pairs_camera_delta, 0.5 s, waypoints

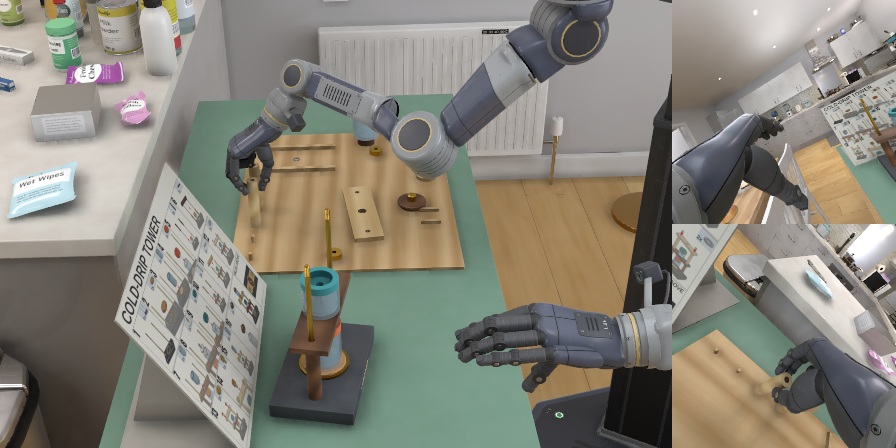R -164 -75 1807, 3 84 54, -99 11 -12, 16, tips 15 30 124, 24 61 125, 6 60 126, -10 40 66, -21 39 60. L 189 159 1076, -69 53 49, 72 52 45, 96, tips 15 12 123, 21 -106 124, 4 -106 125, -13 -107 122, -28 -104 102. Base. Camera 1013, -3 -84 -54

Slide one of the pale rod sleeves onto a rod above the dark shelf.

R: position x=+0 y=-4 z=-3 grip=-15 thumb thumb_x=+1 thumb_y=+10 thumb_z=-2 index index_x=-1 index_y=-5 index_z=-1 middle middle_x=+0 middle_y=-2 middle_z=-2 ring ring_x=+0 ring_y=+0 ring_z=-5 little little_x=+1 little_y=+1 little_z=-5 | L: position x=+0 y=+0 z=+0 | base forward=+0 left=+0 turn_left=+0.0
